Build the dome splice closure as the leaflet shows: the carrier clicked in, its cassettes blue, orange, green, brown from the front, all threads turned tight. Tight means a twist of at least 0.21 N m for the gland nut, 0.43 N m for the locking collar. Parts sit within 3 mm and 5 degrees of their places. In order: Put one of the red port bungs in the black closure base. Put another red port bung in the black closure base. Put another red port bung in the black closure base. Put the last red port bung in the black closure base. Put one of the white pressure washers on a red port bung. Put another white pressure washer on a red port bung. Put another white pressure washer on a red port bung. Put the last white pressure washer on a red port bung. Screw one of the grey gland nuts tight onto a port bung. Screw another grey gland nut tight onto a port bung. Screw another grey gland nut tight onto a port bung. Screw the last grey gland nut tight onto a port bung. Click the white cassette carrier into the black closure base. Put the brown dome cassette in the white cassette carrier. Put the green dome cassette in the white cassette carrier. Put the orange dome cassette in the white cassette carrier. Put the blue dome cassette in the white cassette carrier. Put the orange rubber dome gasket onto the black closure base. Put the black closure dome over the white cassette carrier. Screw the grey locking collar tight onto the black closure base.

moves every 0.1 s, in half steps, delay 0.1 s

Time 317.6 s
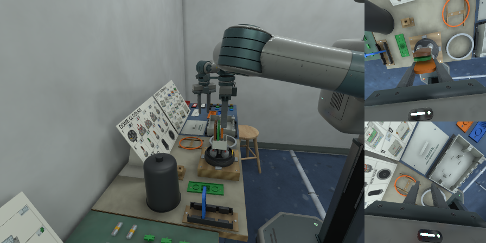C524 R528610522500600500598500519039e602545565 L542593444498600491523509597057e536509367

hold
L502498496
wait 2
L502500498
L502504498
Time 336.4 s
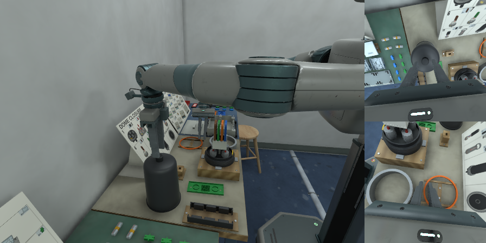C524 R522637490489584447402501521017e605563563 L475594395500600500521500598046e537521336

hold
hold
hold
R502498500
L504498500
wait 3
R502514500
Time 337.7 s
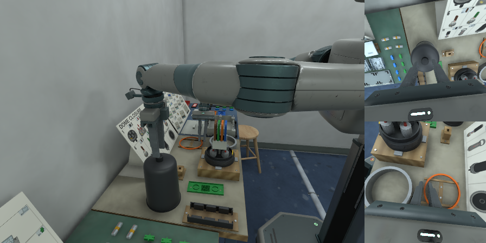C524 R522643491489584447402501521017e605566562 L475594395500600500521500598046e537521336

R502516498
hold
hold
hold
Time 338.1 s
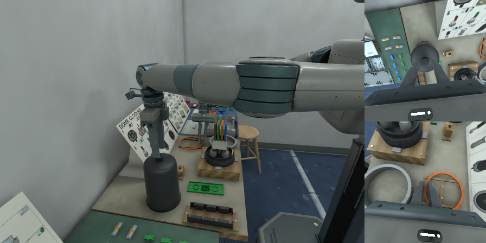C524 R522645491489584447402501521017e605566562 L475594395500600500521500598046e537521336

R502498498500500502483
hold
hold
R502498500
hold
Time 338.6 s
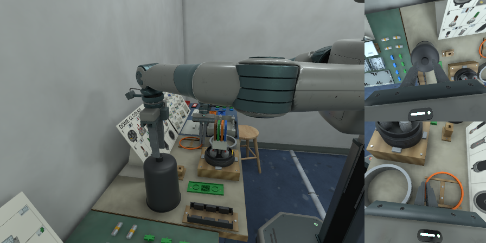C524 R522645491488584447402500521005e605566562 L475594395500600500521500598046e537521336

hold
R502474500
R502446498
R505406492500502498500
R509382485
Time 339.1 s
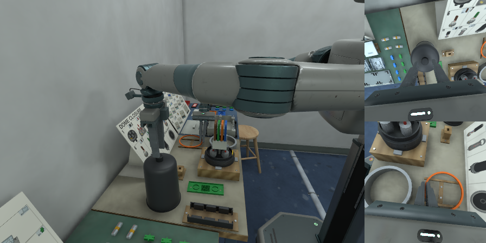C524 R522640491488584447402500522005e605565563 L475594395500600500521500598046e537521336

R516368477500500496500
R521366467
R527368458498500496500
R532370448498500496500e490440505
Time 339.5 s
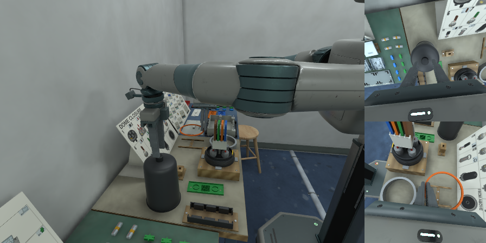C524 R525616486489584447403501522005e605553566 L475594395500600500521500598046e537521336

R539376441498500496500e486440501
R541380433498500496500
R546388427498500496500
R548392419498500496500
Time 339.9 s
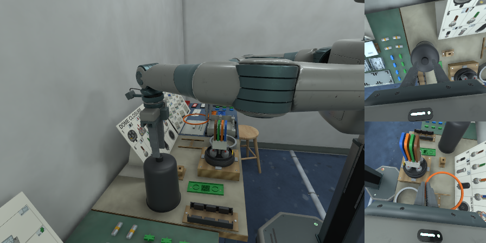C524 R530599477490584447403503523005e604545567 L475594395500600500521500598046e537521336

R553400414498500496500
R557406408498500496500
R560418402498500496500
R564430397498500496500e458454467
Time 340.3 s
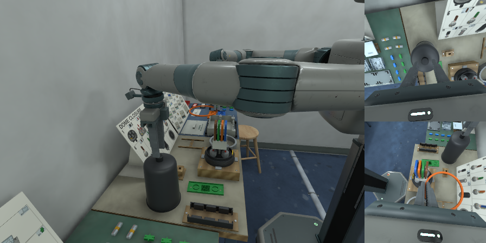C524 R539582463492584446403505523005e600537564 L475594395500600500521500598046e537521336

R567452391
R569480389498500496500
R560530402
R546574425498500496500
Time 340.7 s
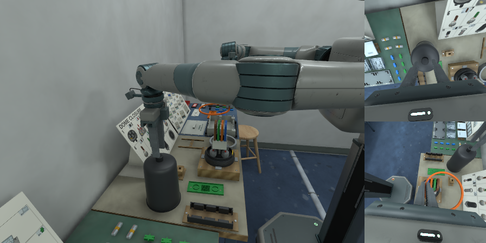C524 R551576443493584446403508524005e590530556 L475594395500600500521500598046e537521336

R527610456e480566478
R515628481496500498500e497578492 Le499502508
R508634497498500498500
R504632502
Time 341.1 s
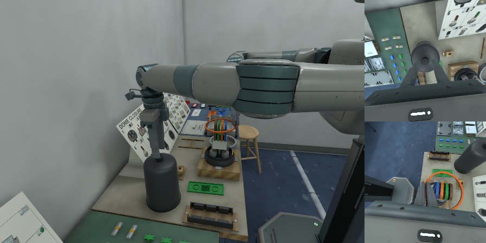C524 R554596437495583445403510523005e588541553 L475594395500600500521500598046e537521336

R504626500
R504612500
R502588500
R502564500
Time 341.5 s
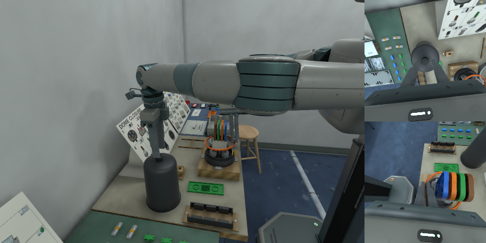C524 R554616437496583445403510523005e590554552 L475594395500600500521500598046e537520336

R502536500
R502516500
hold
hold
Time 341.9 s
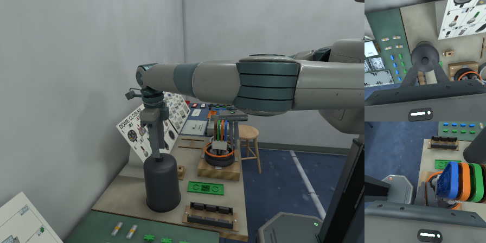C524 R554621437495584445403510523005e590557552 L475594395500600500521500598046e537520336

hold
R502502502
R500508502498500498500
R502510502
R502510500
R504506500
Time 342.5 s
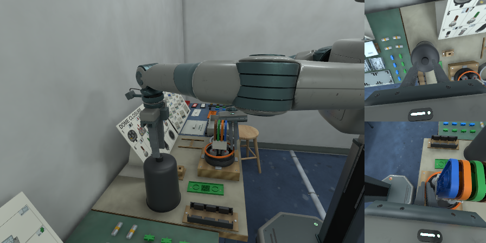C524 R554622437496583445403511523005e591558552 L475594395500600500521500598046e537520336

hold
R506502498e496496498
R508500499
R506502498
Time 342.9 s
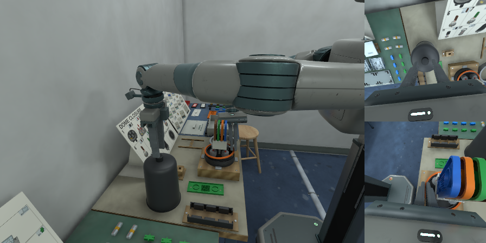C524 R554623437496583445403511523005e591558552 L475594395500600500521500598046e537520336

R504502498
R504504500
R502506500
R502506500
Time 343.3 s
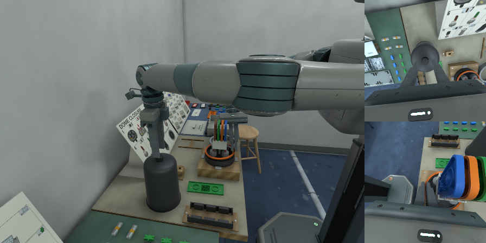C524 R554624437496583445403511523005e591558552 L475594395500600500521500598046e537521336

hold
R502502500
hold
hold
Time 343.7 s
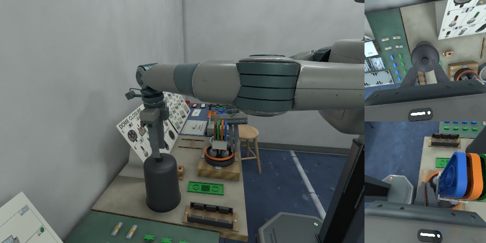C524 R554625437496583445403511523005e591559552 L475594395500600500521500598046e537521336

hold
R502498500500500500510
R502498498500500500509
hold
